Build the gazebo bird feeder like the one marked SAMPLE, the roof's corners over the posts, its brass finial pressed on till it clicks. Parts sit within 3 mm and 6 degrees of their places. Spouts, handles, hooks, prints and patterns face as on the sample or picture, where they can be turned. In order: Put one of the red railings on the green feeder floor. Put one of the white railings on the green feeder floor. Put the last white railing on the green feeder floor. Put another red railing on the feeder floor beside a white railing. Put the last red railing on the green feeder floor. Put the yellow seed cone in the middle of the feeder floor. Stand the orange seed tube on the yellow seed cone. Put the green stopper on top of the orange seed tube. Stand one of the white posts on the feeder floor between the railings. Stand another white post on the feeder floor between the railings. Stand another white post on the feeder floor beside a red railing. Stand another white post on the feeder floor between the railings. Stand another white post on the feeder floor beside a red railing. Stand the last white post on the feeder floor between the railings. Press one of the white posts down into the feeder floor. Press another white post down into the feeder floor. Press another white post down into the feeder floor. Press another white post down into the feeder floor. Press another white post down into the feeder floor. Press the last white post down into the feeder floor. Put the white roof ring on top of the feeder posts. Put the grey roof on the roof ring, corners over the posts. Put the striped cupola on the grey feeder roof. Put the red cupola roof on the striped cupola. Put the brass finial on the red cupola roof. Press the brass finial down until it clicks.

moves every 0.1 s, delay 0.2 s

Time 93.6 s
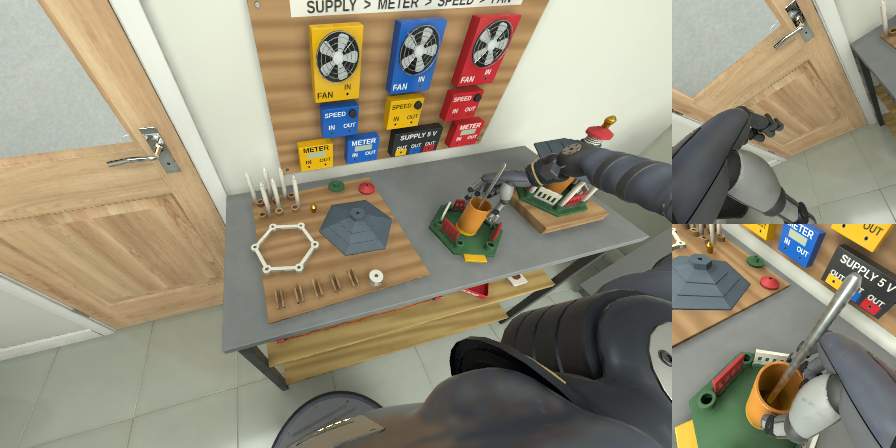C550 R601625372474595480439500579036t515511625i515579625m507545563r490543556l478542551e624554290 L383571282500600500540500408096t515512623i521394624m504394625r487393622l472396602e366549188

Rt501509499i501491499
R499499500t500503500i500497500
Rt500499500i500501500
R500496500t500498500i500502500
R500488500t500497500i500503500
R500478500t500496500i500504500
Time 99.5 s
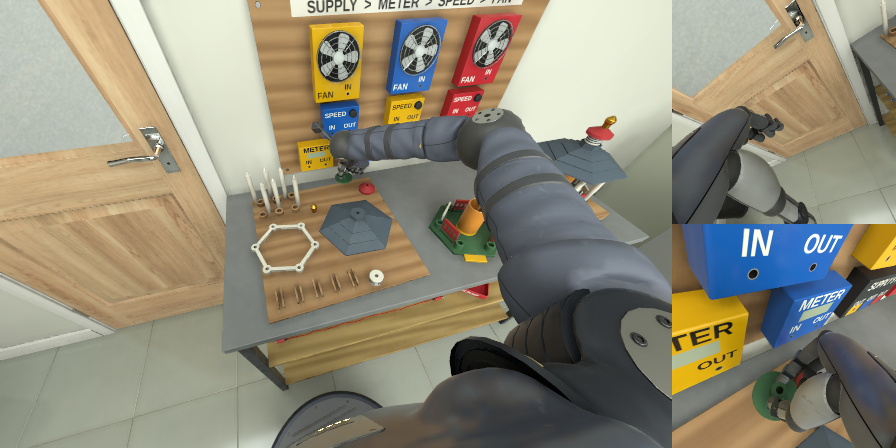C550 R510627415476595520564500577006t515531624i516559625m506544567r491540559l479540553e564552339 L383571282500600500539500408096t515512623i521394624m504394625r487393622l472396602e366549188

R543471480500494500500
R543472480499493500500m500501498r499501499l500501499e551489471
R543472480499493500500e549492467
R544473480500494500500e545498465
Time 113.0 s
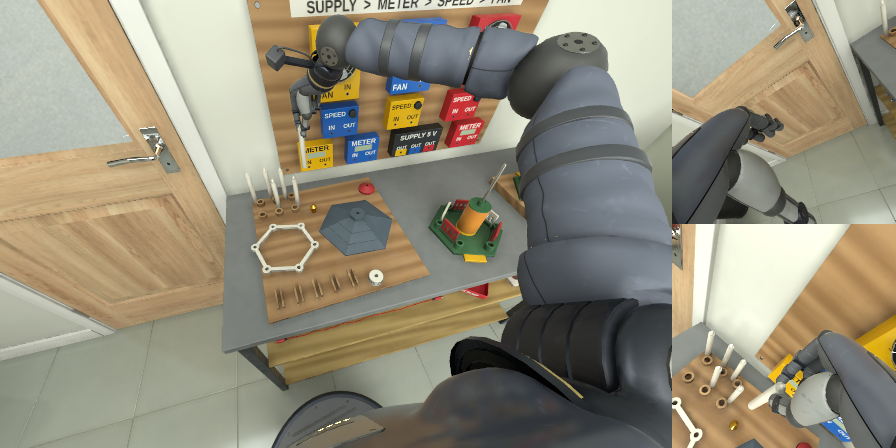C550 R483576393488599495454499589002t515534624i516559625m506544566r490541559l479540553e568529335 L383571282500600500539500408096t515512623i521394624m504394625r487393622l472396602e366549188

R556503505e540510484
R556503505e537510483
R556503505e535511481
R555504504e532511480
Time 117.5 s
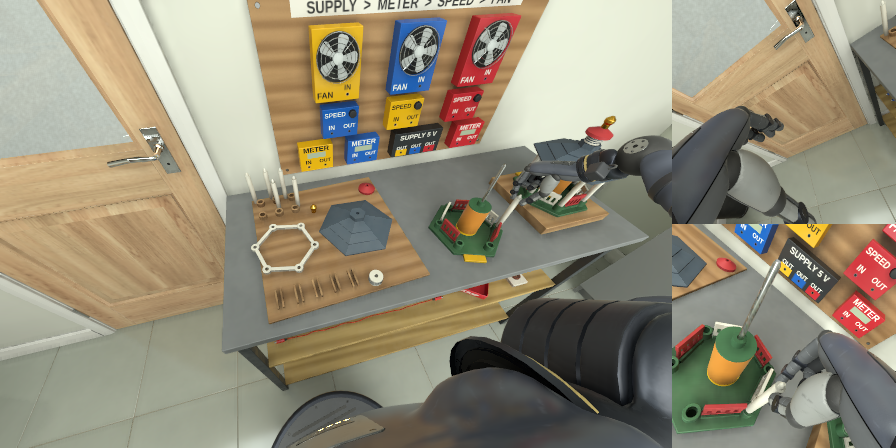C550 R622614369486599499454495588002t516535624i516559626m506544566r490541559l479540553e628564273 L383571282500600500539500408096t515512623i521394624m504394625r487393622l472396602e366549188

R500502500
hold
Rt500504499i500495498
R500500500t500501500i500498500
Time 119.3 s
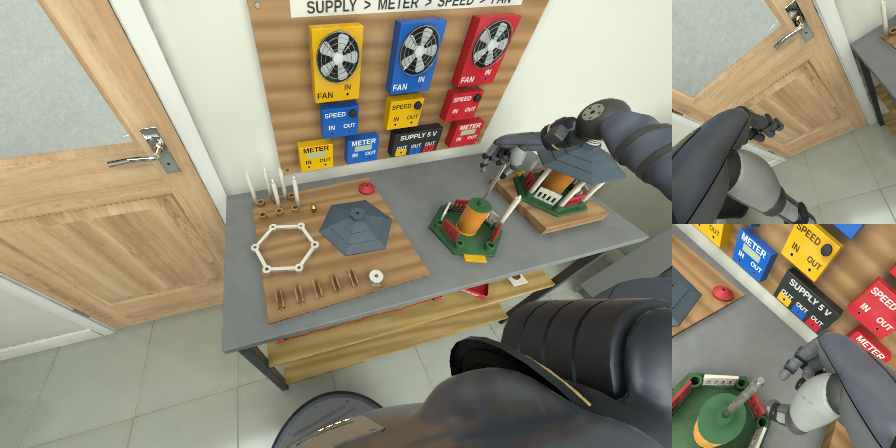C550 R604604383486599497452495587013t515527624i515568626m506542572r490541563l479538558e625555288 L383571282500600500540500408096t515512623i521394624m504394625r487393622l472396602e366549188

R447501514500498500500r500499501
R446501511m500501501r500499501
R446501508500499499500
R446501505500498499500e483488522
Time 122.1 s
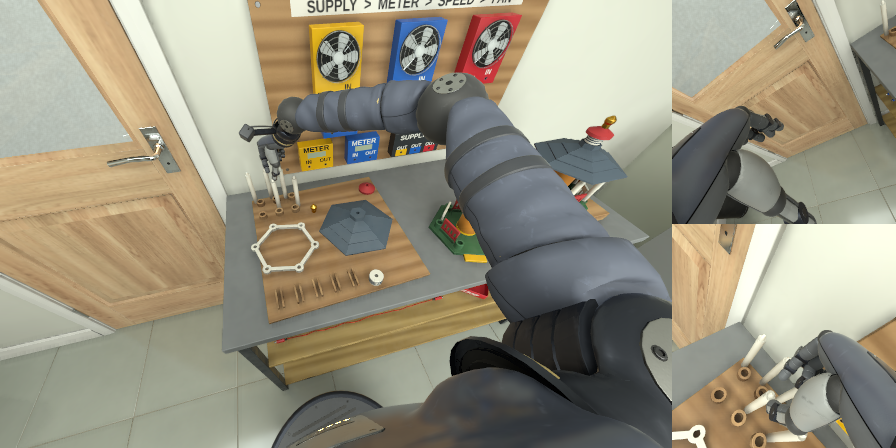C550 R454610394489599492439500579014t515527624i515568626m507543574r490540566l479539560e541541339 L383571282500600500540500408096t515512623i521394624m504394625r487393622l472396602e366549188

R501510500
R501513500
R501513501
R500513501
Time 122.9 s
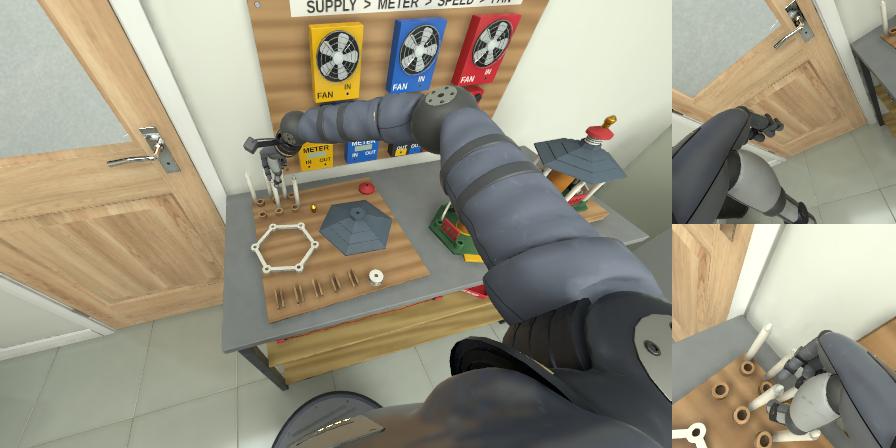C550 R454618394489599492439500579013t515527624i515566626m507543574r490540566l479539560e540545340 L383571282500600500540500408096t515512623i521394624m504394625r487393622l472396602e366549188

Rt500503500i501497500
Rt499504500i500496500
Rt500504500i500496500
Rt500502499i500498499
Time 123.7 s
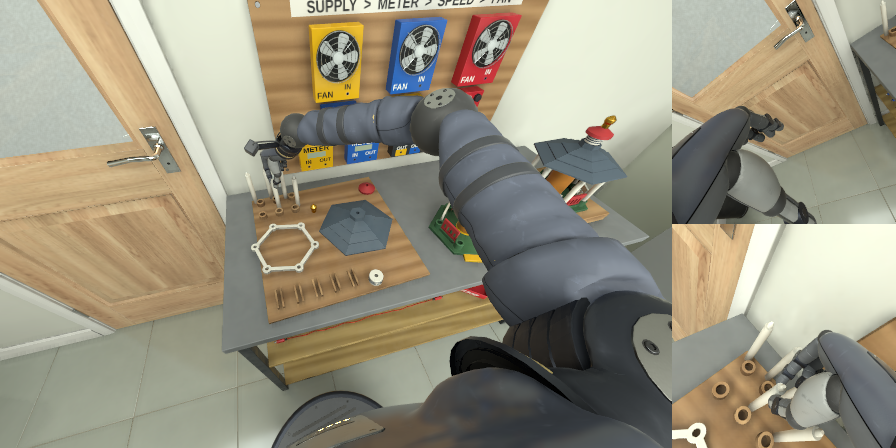C550 R454619394489599492439500579003t515533624i516559625m507543573r490540565l478539559e540546340 L383571282500600500540500408096t515512623i521394624m504394625r487393622l472396602e366549188

R500484499m500500497l500500498
R500470499m500500497r500501498e504483499
R500456500e505475497
R500448500m500501498r499501498l500501499e505473496
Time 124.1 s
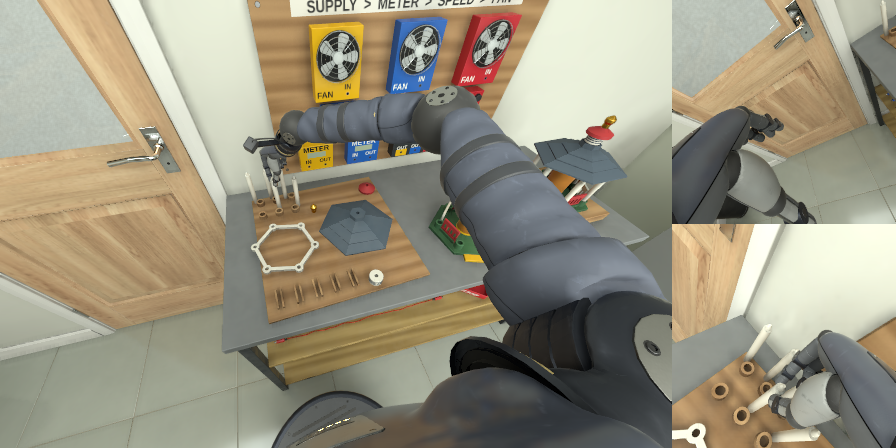C550 R454617394489599492439500579003t515533624i516558626m507544570r491540562l479539556e541545339 L383571282500600500540500408096t515512623i521394624m504394625r487393622l472396602e366549188

R501446499
R505450499
R512459500
R524470500
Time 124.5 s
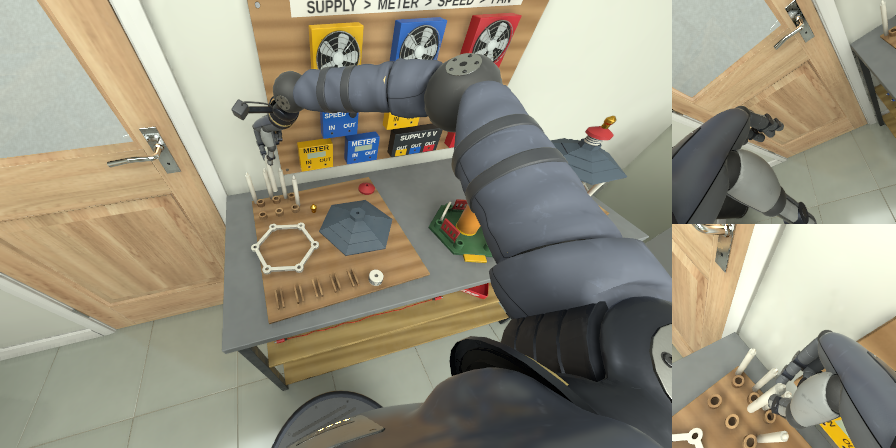C550 R454595394489599492439500579003t515533624i516558626m507545567r490541559l479540554e543534338 L383571282500600500539500408096t515512623i521394624m504394625r487393622l472396602e366549188

R539479500e536487496
R550487499e545490494
R554493499e549497492
R555498499e548502491
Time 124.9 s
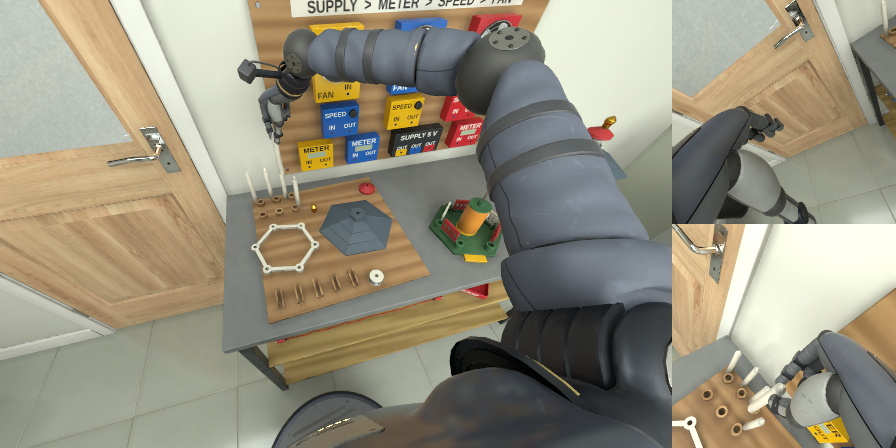C550 R465581394489599492439500579003t515533624i516558626m507545566r490541559l478540554e554528336 L384571282500600500539500408096t515512623i521394624m504394625r487393622l472396602e366549188

R555501499e547505489
R554503499e545508487
R554504499e543510485
R554505498e541511483
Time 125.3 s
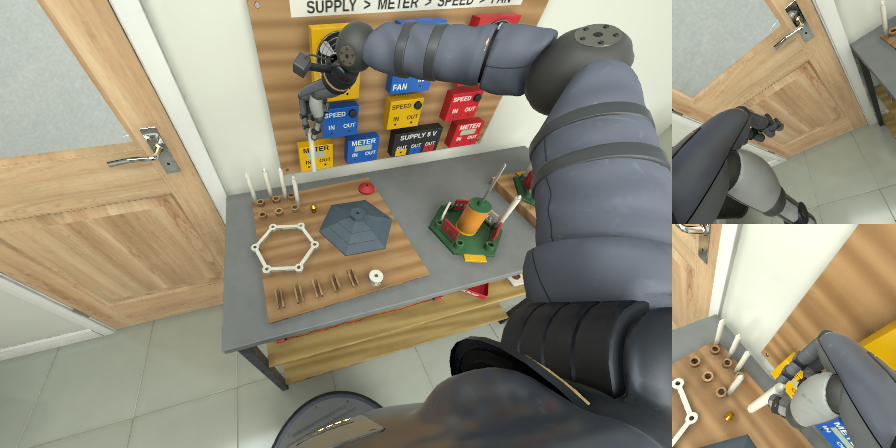C550 R485579393489599492439499580003t515533624i516558626m507545566r490541559l478540554e574528332 L383571282500600500539500408096t515512623i521394624m504394625r487393622l472396602e366549188

R554506498e539513481
R554507499e536514480
R554507499e533514479
R554508499e531515478
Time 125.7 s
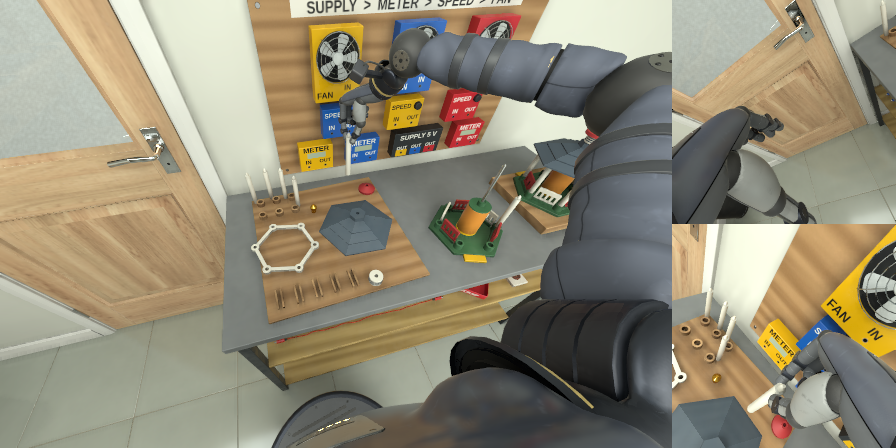C550 R512582392489599492439499580003t515533624i516558626m507545566r490541559l478540554e593533324 L383571282500600500539500408096t515512623i521394624m504394625r487393622l472396602e366549188

R554508499e528515478
R554508499e525514478
R554508499e523513477
R554508499
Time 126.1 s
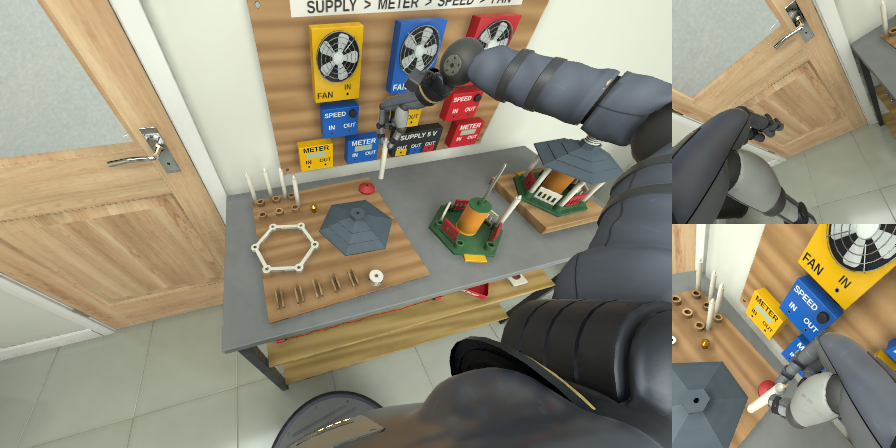C550 R535585391489599492439500579003t515533624i516558626m507545566r490541559l478540554e606539315 L383571282500600500539500408096t515512623i521394624m504394625r487393622l472396602e366549188

R553508499
R553508499
R554508499
R554508499
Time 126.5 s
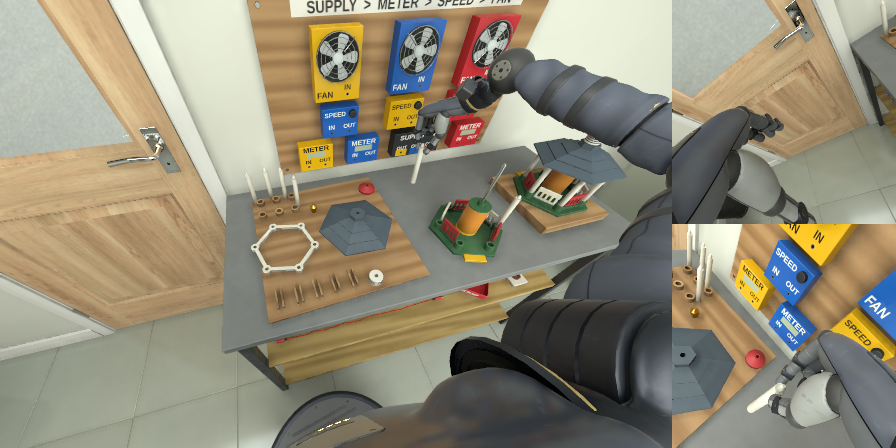C550 R559589391489599492439500579003t515533624i516558626m507545566r490541559l478540554e615545305 L383571282500600500539500408096t515512623i521394624m504394625r487393622l472396602e366549188

R554508499
R553508499
R553508499
R553509499
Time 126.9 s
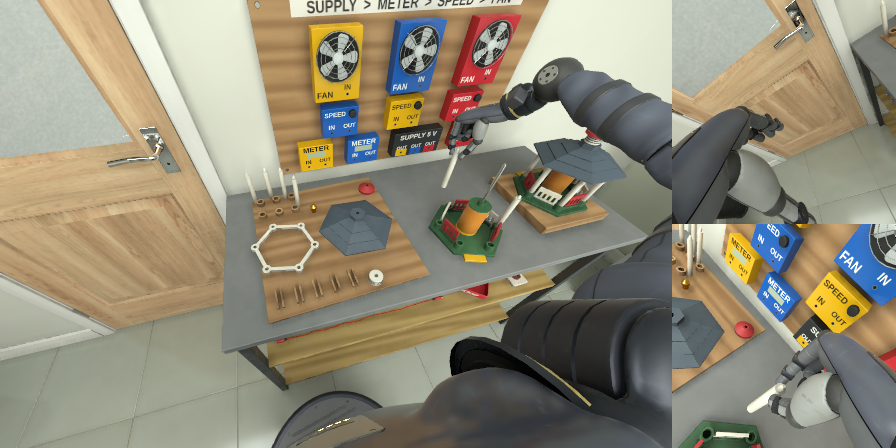C550 R582592390489599492439500579003t515533624i516558626m507545566r490541559l478540554e619549299 L383571282500600500539500408096t515512623i521394624m504394625r487393622l472396602e366549188

R551509499
R541510499
R526512500
R513516500
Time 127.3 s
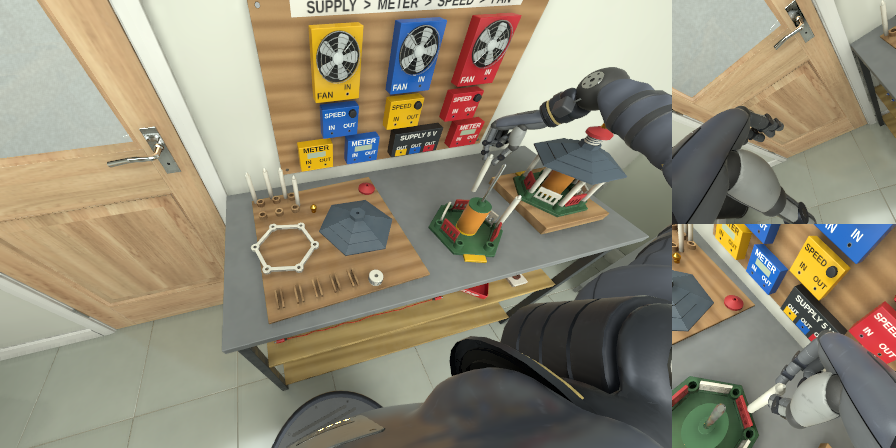C550 R603595389488599492439500580003t515533624i516558626m507545566r490541559l478540554e620550297 L383571282500600500539500408096t515512623i521394624m504394625r487393622l472396602e366549188

R505520500
R501517500
R500508500
hold
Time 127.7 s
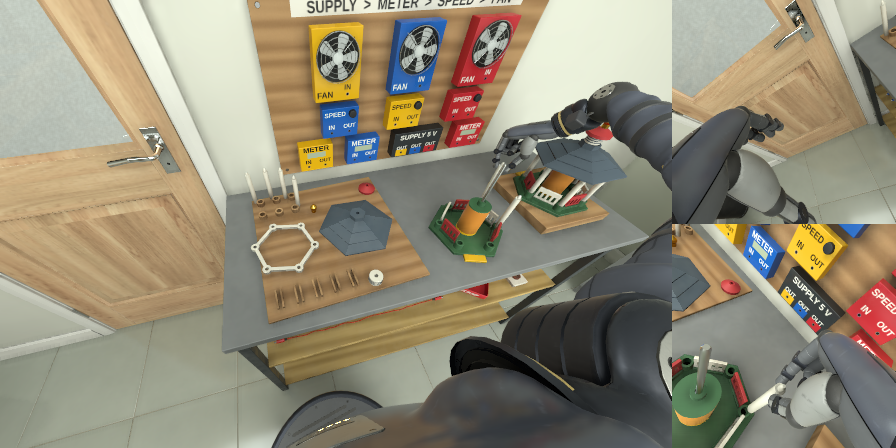C550 R613603389489599491439500579003t515533624i516558626m507545566r490541559l478540554e619551299 L383571282500600500540500408096t515512623i521394624m504394625r487393622l472396602e366549188

hold
hold
hold
R498506501
R497513502
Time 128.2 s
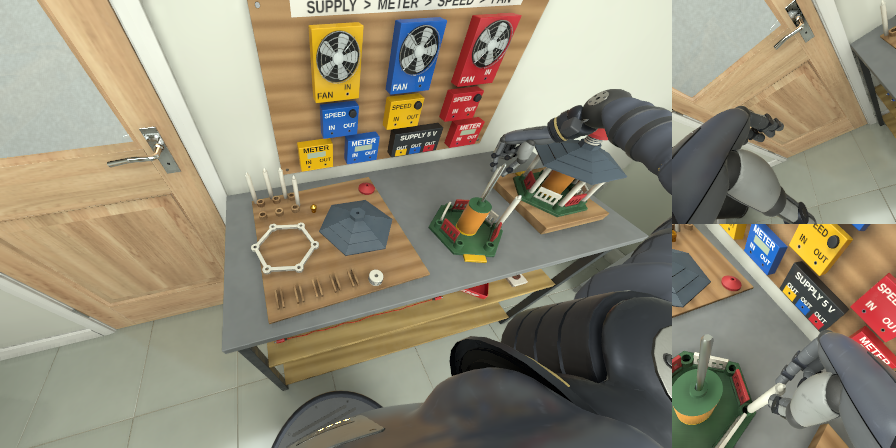C550 R613605389489599492439500579003t515533624i516558626m507545566r490541559l478540554e619551299 L383571282500600500540500408096t515512623i521394624m504394625r487393622l472396602e366549188

R497515501
R499514500
R500509500
hold
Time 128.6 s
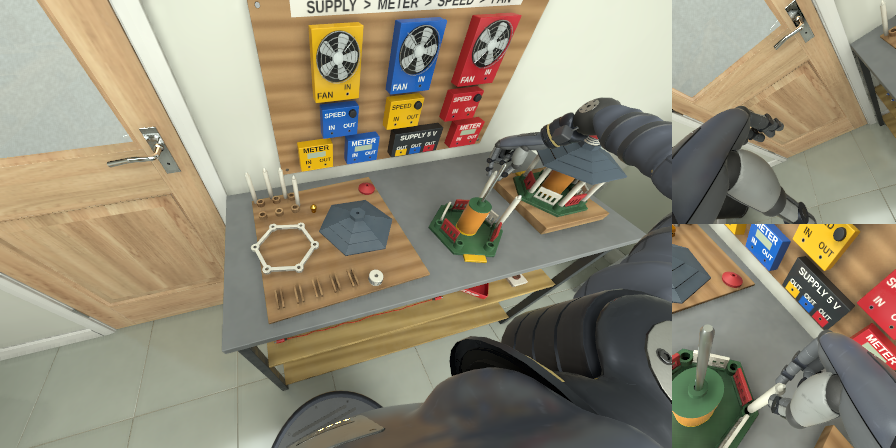C550 R612610389489599491439500579003t515533624i516558626m507545566r490541559l478540554e619551300 L383571282500600500539500408096t515512623i521394624m504394625r487393622l472396602e366549188

hold
hold
R500502499
R501505499
R501507499
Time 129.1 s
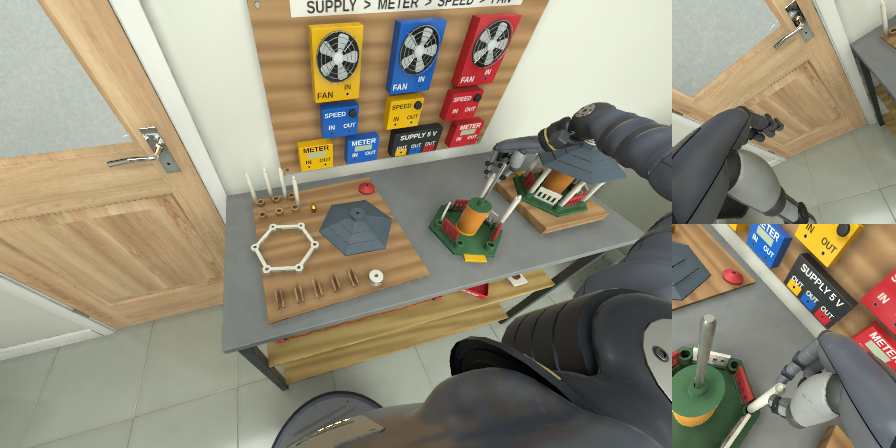C550 R612612389489599491439500579003t515533624i516558626m507545566r490541559l478540554e619551300 L383571282500600500539500408096t515512623i521394624m504394625r487393622l472396602e366549188

R500506500
hold
hold
Rt501504499i500496499
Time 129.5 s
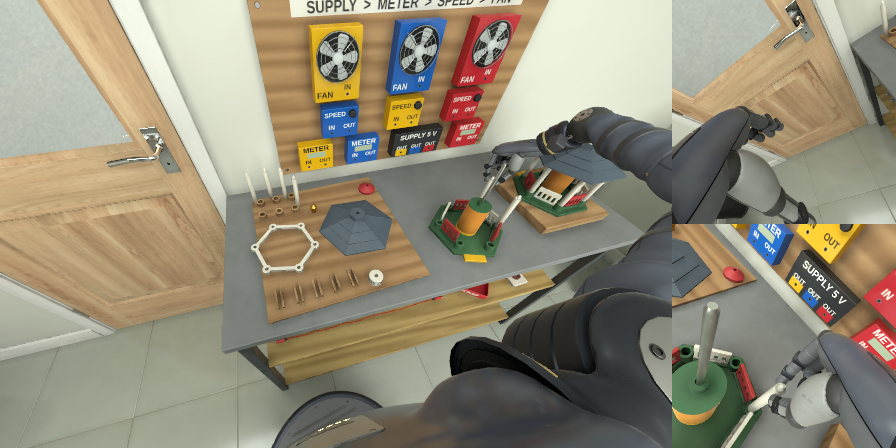C550 R612614389489599492439500579003t515533624i516558626m507545566r490541559l478540554e618552301 L383571282500600500539500408096t515512623i521394624m504394625r487393622l472396602e366549188

R500500500t500502500i500499500
Rt500499500i500501500
R500498500t500498500i500502500
R500489500t500496500i500503500
R499480500t500496500i499504500
R491480500t500495500i499507500m500500502r500500502l500500502
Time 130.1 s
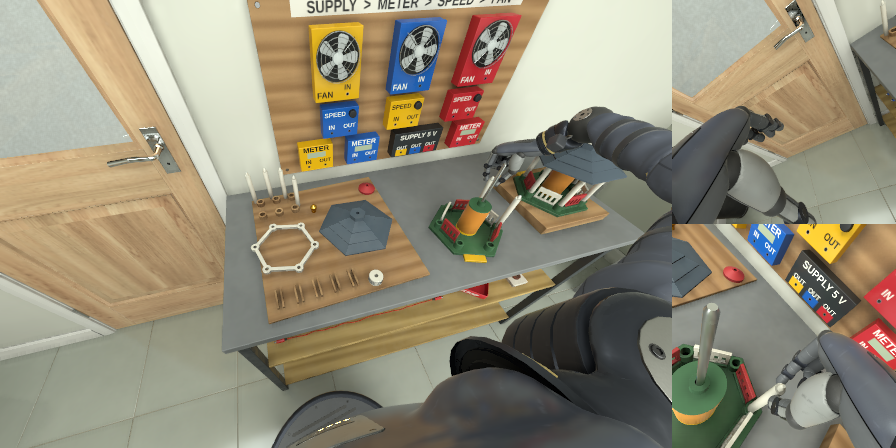C550 R612613389489599491439500579006t515531625i516560626m507545566r490541559l478540554e618552300 L383571282500600500540500408096t515512623i521394624m504394625r487393622l472396602e366549188

R479484500r500499504l500499504
R463490501m500498505r500499504
R451494503r500499504l501499503
R446497503m499499504r500500502
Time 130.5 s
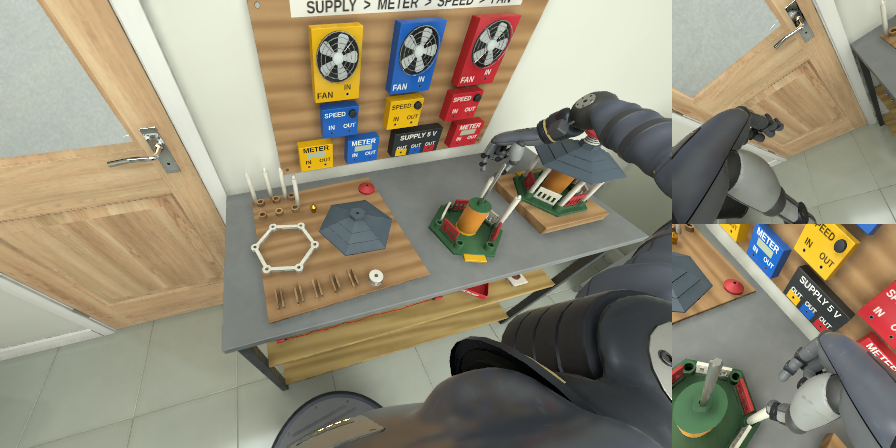C550 R606606389489599492439500579014t515526625i515567626m507544568r490540562l478540557e620551299 L383571282500600500540500408096t515512623i521394624m504394625r487393622l472396602e366549188

R444498502r500500502
R444499502m500501502
R444500503
R444501503e489493516 Le500500501
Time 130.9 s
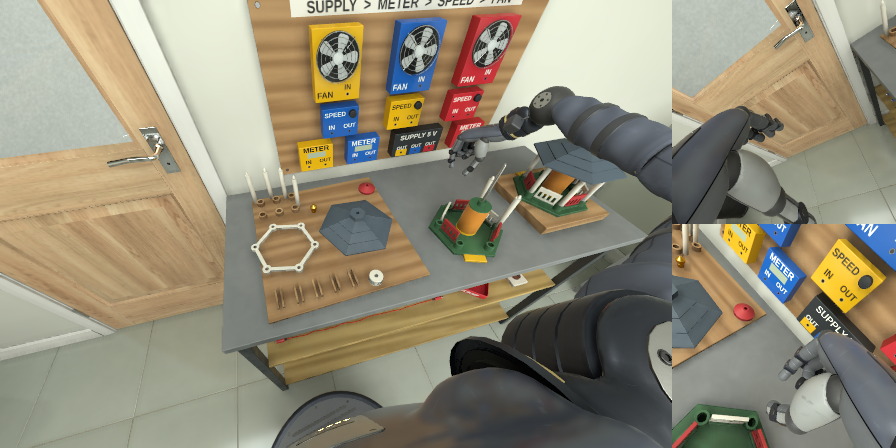C550 R586604391489599491439500579014t515526625i515568626m506543573r490540565l479539559e619551299 L383571282500600500540500408096t515512623i521394624m504394625r487393622l472396602e366549188

R444501503e487491517
R444500503
R444502502
R444502502
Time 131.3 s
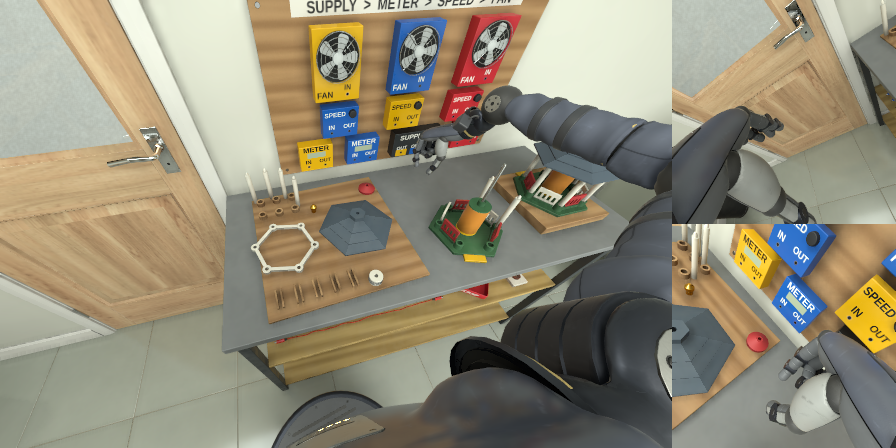C550 R558605392489599491439500579015t515526625i515568626m507544574r490540566l479539559e614548306 L383571282500600500540500408096t515512623i521394624m504394625r487393622l472396602e366549188

R445502502
R444501502e472491525
R444501503e468488525
R444501503
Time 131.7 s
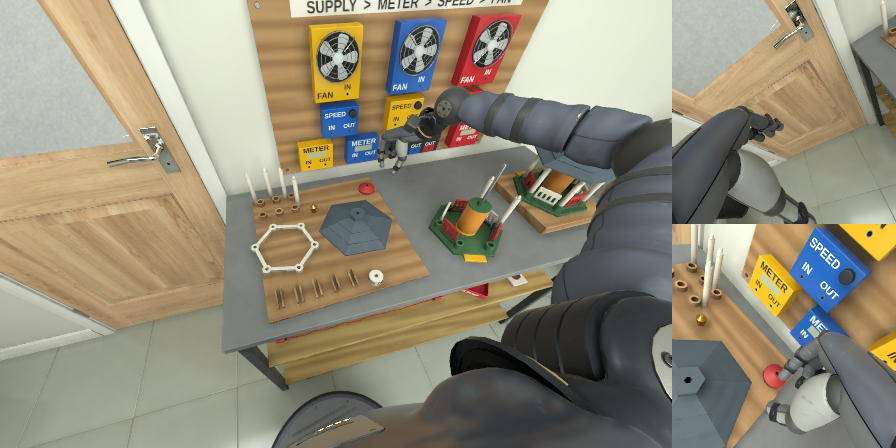C550 R534606394489599491439500579015t515526625i515568626m507544574r490540566l479539559e605546317 L383571282500600500540500408096t515512623i521394624m504394625r487393622l472396602e366549188

R445502502
R445502502
R445503503
R444503503e456495518
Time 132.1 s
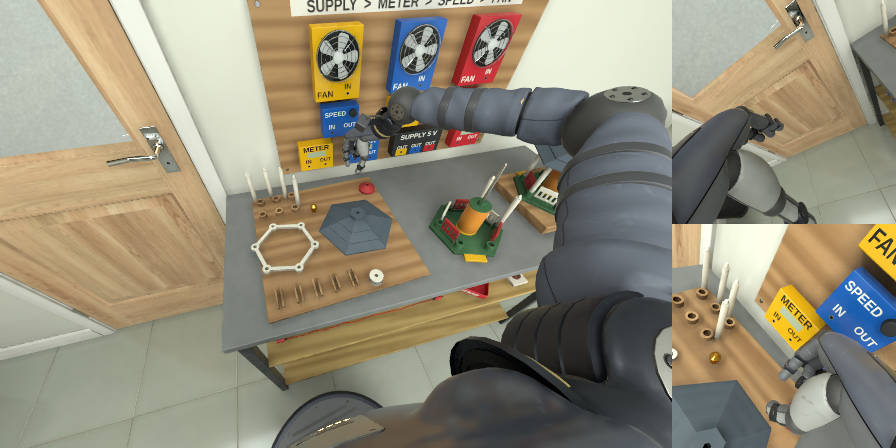C550 R510606395489599491439500579015t515526625i515568626m507544574r490540566l479539559e591541327 L383571282500600500540500408096t515512623i521394624m504394625r487393622l472396602e366549188

R444503502e453495516
R445504502e453500513
R449505502e454503510
R460505502
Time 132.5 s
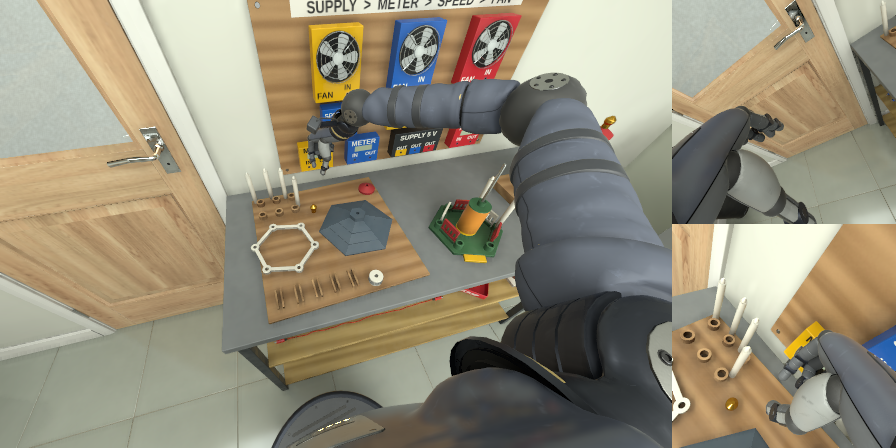C550 R485608397489599491439500579015t515526625i515568626m507544574r490540566l479539559e572540336 L383571282500600500539500408096t515512623i521394624m504394625r487393622l472396602e366549188

R473505501
R487503501
hold
hold
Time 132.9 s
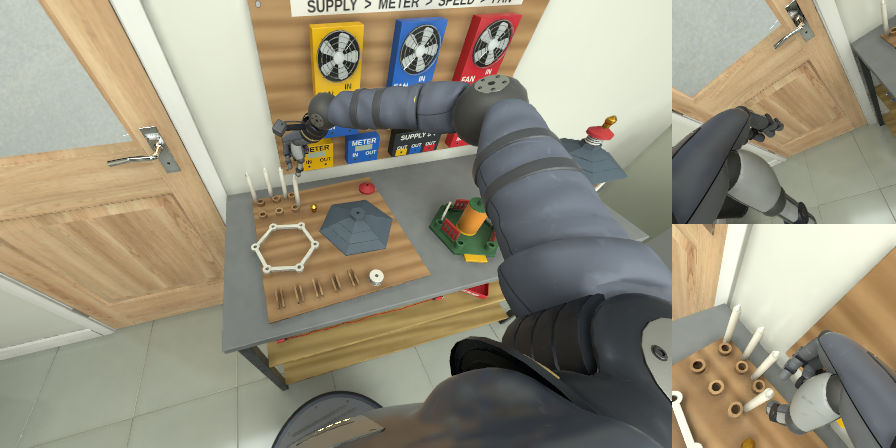C550 R470610398489599491439500579015t515526625i515568626m507544574r490540566l479539559e556542339 L384571282500600500540500408096t515512623i521394624m504394625r487393622l472396602e366549188

hold
R501505500
R501510500
R501514500
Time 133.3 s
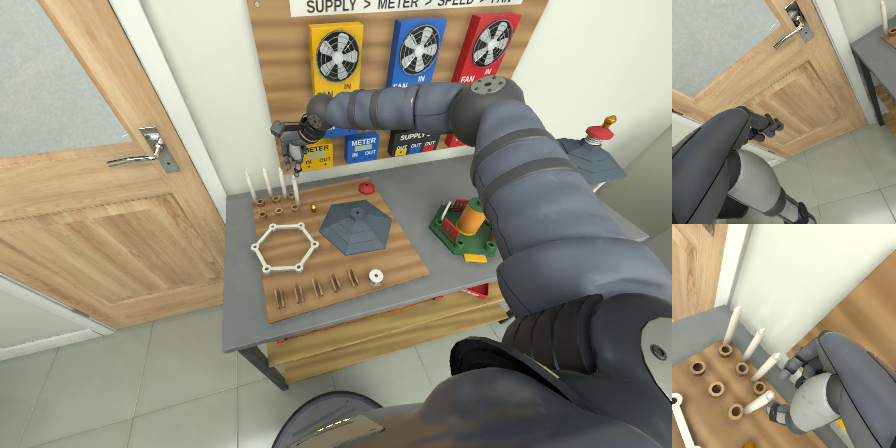C550 R469610398489599492439500579015t515526625i515568626m507544574r490540566l479539559e554542339 L383571282500600500539500408096t515512623i521394624m504394625r487393622l472396602e366549188

R501514500
R501513500
R500510500t500505500i500494500
R500507500t500506500i500493500
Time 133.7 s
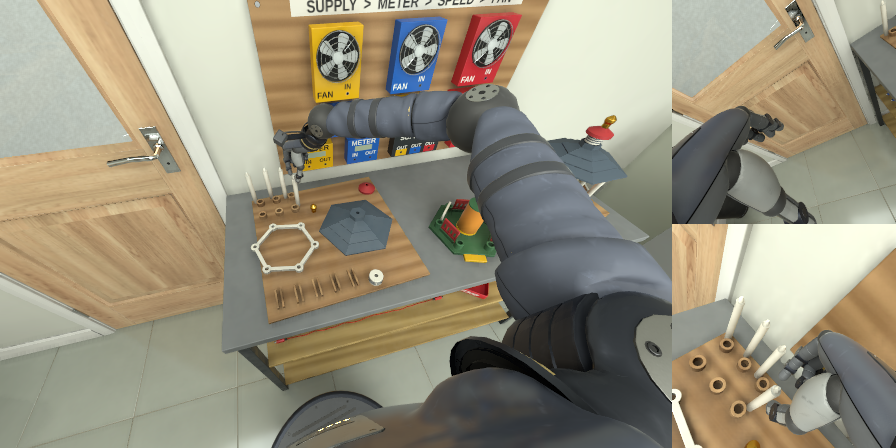C550 R470616398489599492439500579015t515526625i515568626m507544574r490540566l479539559e554545340 L383571282500600500539500408096t515512623i521394624m504394625r487393622l472396602e366549188

R500504500t500506500i501492500
Rt500505500i501492500
Rt500505500i501492500
Rt500502500i500496499
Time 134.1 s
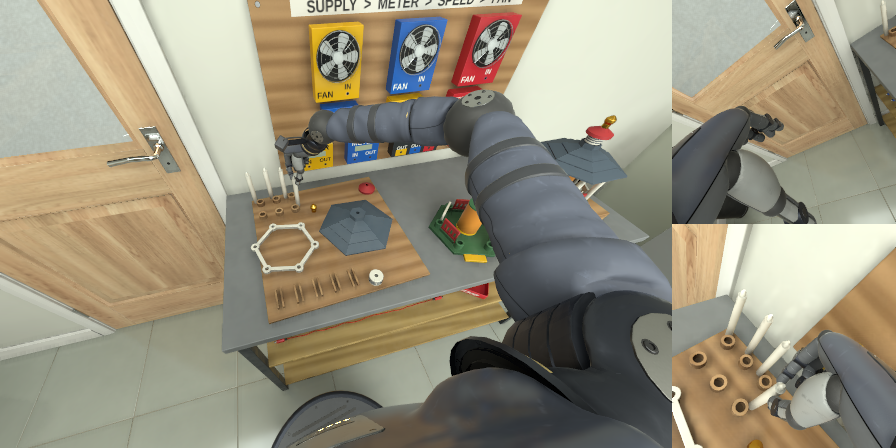C550 R470618398489599492439500579005t515532625i516560626m507544574r490540566l479539559e554547340 L383571282500600500540500408096t515512623i521394624m504394625r487393622l472396602e366549188

Rt500506498i501493497m500500499r500500499l500500499
Rt501507497i502493496m500500497r500500497l500500498
Ri501496497l501500497
Rm500500497r500500497
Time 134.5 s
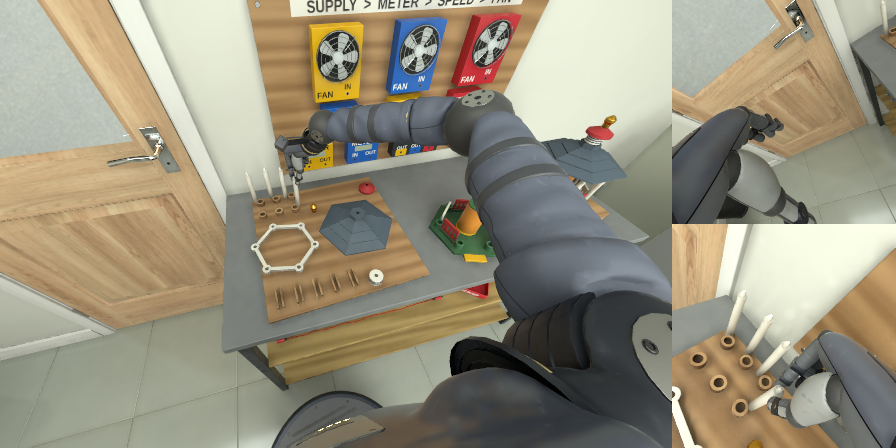C550 R470618398489599492439500579004t515531625i516555626m507544573r490540565l479539559e554547340 L383571282500600500540500408096t515512623i521394624m504394625r487393622l472396602e366549188

Rm500500497r500500497l501501498
R500494499
R500484499i501493498m500500497r500501498l500501498e502489499
R504475498e507483498
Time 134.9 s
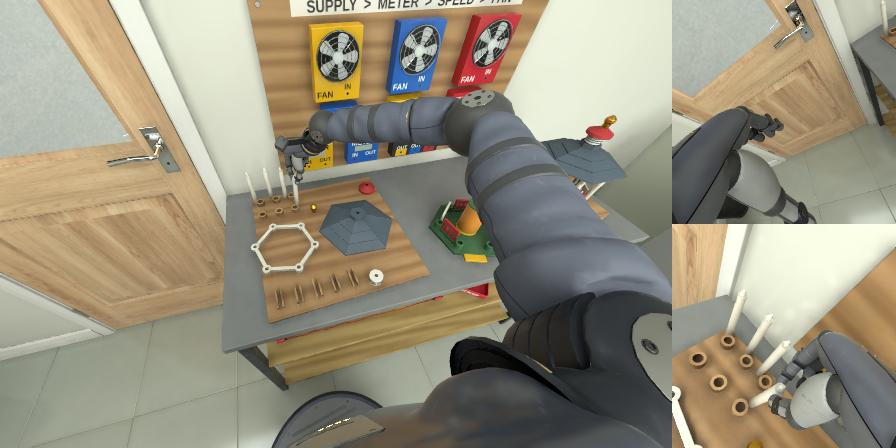C550 R470618398489599492439500579003t515533624i516558626m507544569r490540561l479539555e554547340 L383571282500600500540500408096t515512623i521394624m504394625r487393622l472396602e366549188

R513470494
R525471489
R537475484
R546482481
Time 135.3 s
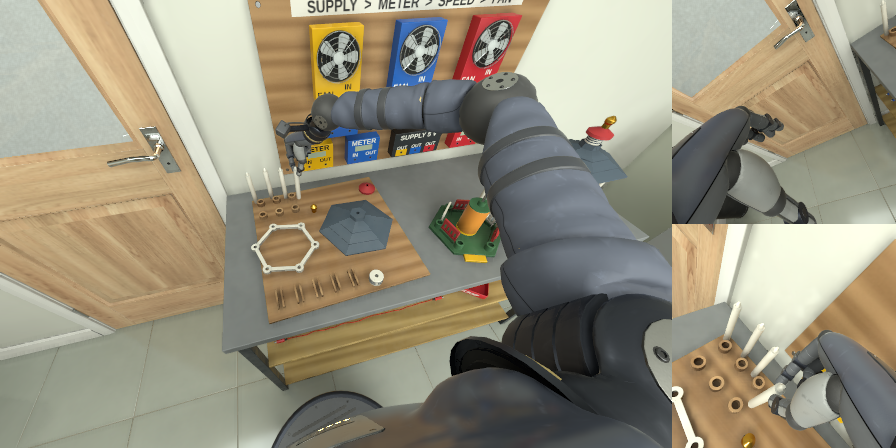C550 R474608396489599492439500579003t515533624i516558626m507544567r490541560l479540554e558541339 L384571282500600500539500408096t515512623i521394624m504394625r487393622l472396602e366549188

R549487479e552491482
R549491478r500501499e549495480
R549494478e550500476
R550496478e549505473
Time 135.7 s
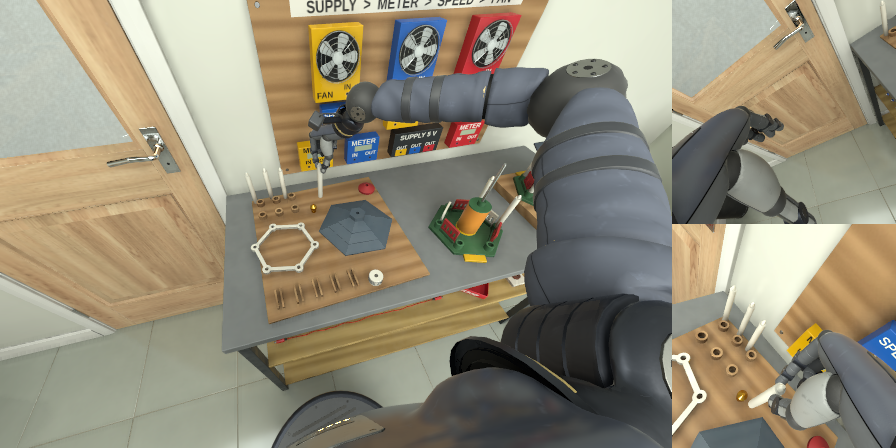C550 R493600387489599492439499580003t515533624i516558626m507544567r490541560l479540554e578536333 L383571282500600500539500408096t515512623i521394624m504394625r487393622l472396602e366549188

R550497478
R550498478
R550498478
R550499479
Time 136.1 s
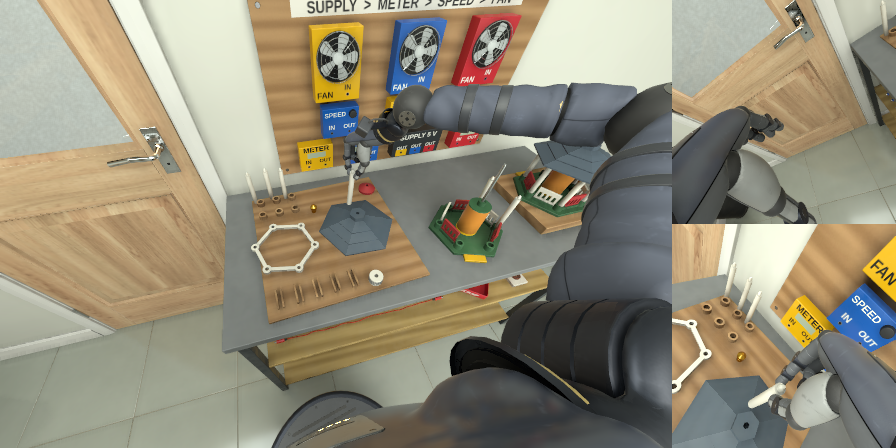C550 R514599378489599492439499580003t515533624i516558626m507544567r490541559l479540554e599538321 L383571282500600500539500408096t515512623i521394624m504394625r487393622l472396602e366549188

R550499479
R550499479
R551499480
R551499481
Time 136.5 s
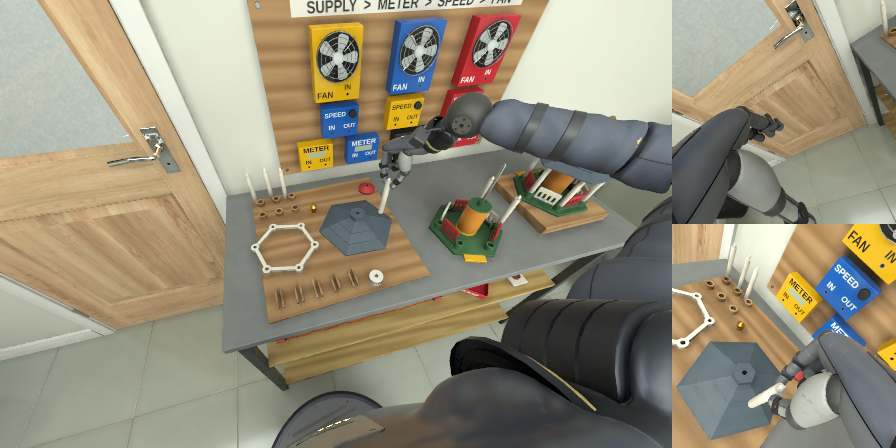C550 R535598368489599492439499580003t515533624i516558626m507544567r490541559l479540554e616546304 L383571282500600500539500408096t515512623i521394624m504394625r487393622l472396602e366549188

R551499481e517529456
R551499482e512530458
R551499484
R552499486
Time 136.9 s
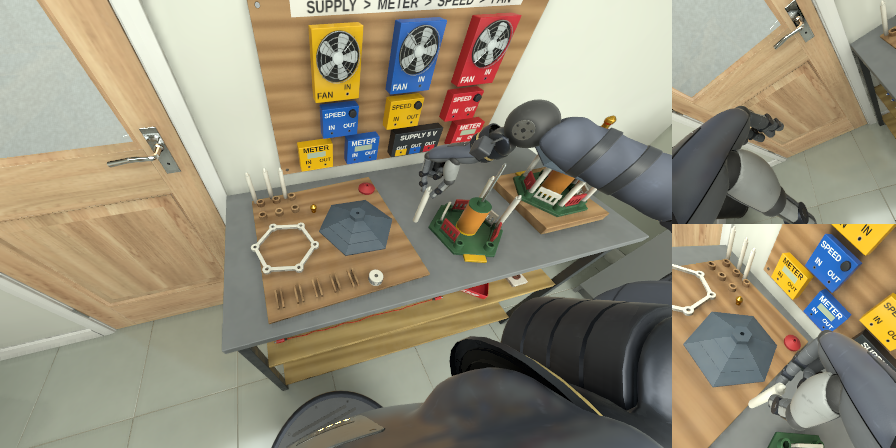C550 R557597359488599492439499580003t515533624i516558626m507544567r490541559l479540554e626558284 L383571282500600500539500408096t515512623i521394624m504394625r487393622l472396602e366549188

R553499488
R554499491e500517477
R554499495
R553499499
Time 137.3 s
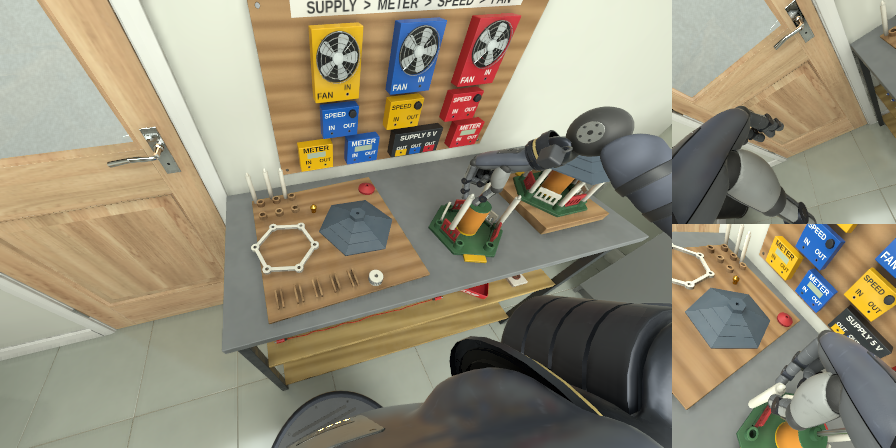C550 R577597353488599492439499579003t515533624i516558626m507544567r490541559l479540554e628568268 L383571282500600500539500408096t515512623i521394624m504394625r487393622l472396602e366549188

R552501501
R544505501e500501497
R531509501e499504499
R517514501
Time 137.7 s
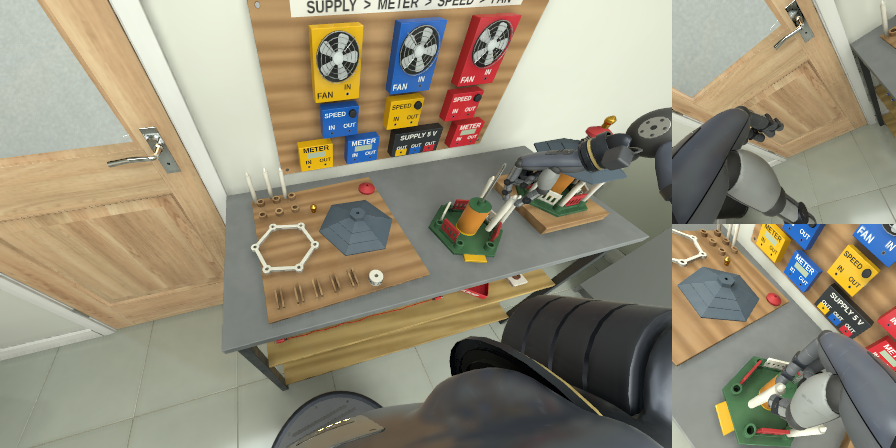C550 R603597352488599492439500579003t515533624i516558626m507544567r490541559l479540554e628571263 L383571282500600500540500408096t515512623i521394624m504394625r487393622l472396602e366549188

R507519501
R501516500
R500508499
hold
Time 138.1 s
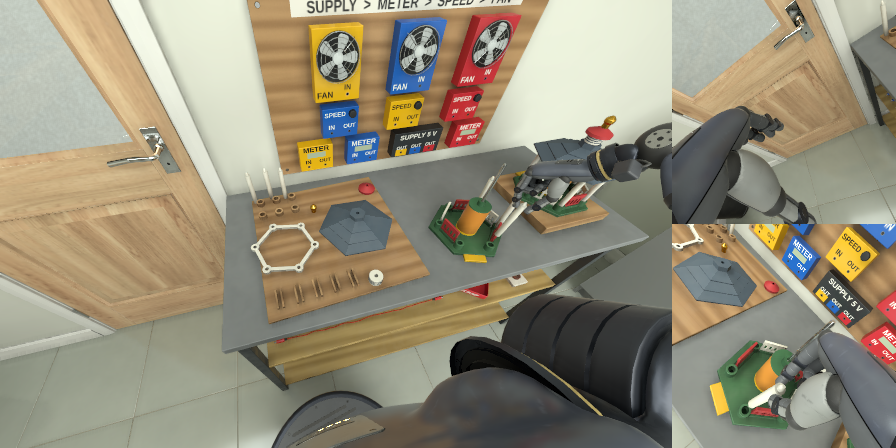C550 R609604352489599491439500579003t515533624i516558626m507544567r490541559l479540554e628573262 L383571282500600500539500408096t515512623i521394624m504394625r487393622l472396602e366549188

hold
hold
R499506501500500499500
R499512502499500498500
R499515502498500498500
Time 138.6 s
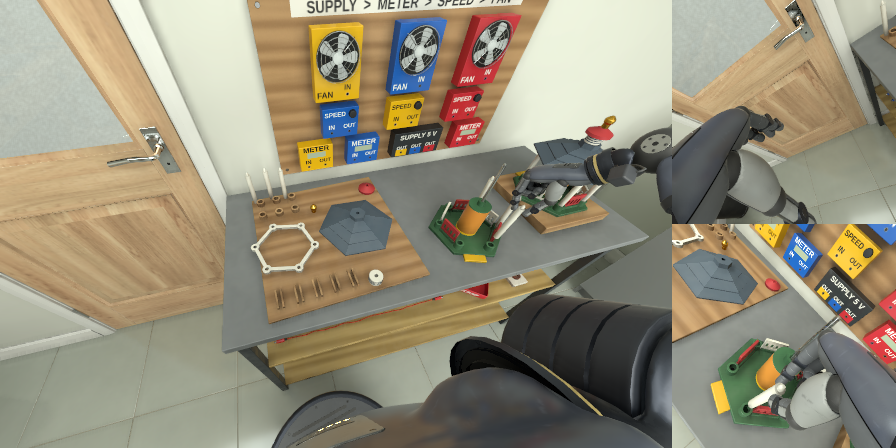C550 R609605352489599492439500579003t515533624i516558626m507544567r490541559l479540554e628573261 L383571282500600500540500408096t515512623i521394624m504394625r487393622l472396602e366549188

R499514501498500498500
R500509500
hold
hold
